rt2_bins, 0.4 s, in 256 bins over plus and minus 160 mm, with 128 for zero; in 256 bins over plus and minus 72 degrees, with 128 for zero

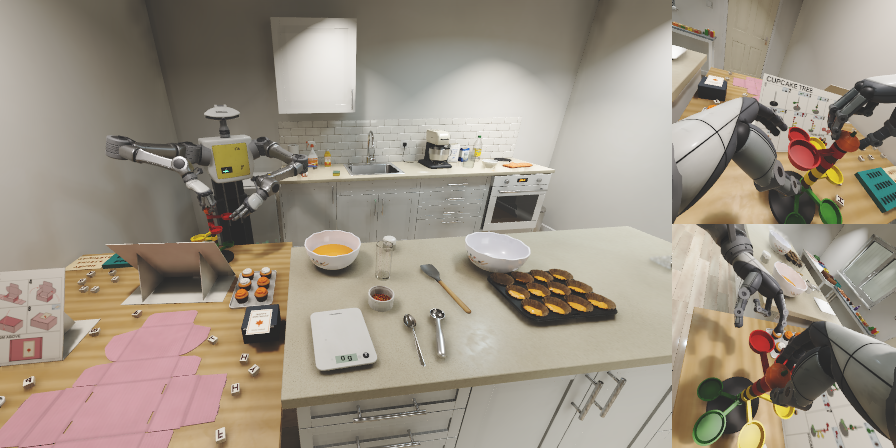R 614 -277 288, 0 -1 -100, 90 43 0, 37, tips 14 21 134, 26 75 136, 7 74 136, -11 47 60. L 672 -167 254, -39 -72 -57, -88 47 0, 80, tips 11 -2 134, 26 -98 135, 7 -99 135, -11 -43 71. Base. Camera 2029 -485 779, -75 51 -41, 57 82 -1

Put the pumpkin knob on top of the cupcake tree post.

0 128 128 128 125 134 145 156 128 124 128 128 131 128 128 131 129 128 128 128 117 105 126 128 128 128 137 130 118 128 128 139 128 128 139 128 128 128 128 128 128 128
